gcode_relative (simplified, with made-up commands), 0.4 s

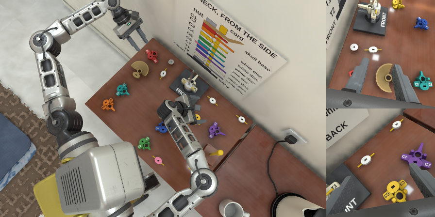R 520 47 112, 68 -22 -70, -30 -95 0, 94. L 443 408 187, 19 -66 -73, -96 -27 0, 40. Base. Camera 263 -67 1117, 12 19 -97, 86 -52 0

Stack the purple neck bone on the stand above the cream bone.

T1 G91 G1 X13.0 Y-47.1 Z-12.4 A0.4 B0.2 C-15.3 S93.8
